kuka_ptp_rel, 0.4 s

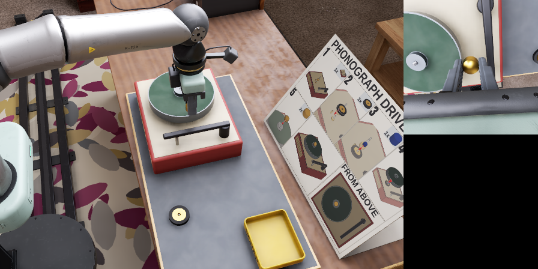R joints 42 34 55 84 -28 77 -159, 582 -52 964, 0 0 -100, -9 -100 0, 24. Torso joints 386. Base. Camera 433 -662 1628, 17 61 -78, 96 -28 0

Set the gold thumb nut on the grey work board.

PTP_REL {A1 3.09, A2 0.16, A3 -4.48, A4 -1.05, A5 1.71, A6 -1.20, A7 7.79}
GRIP(0.0)
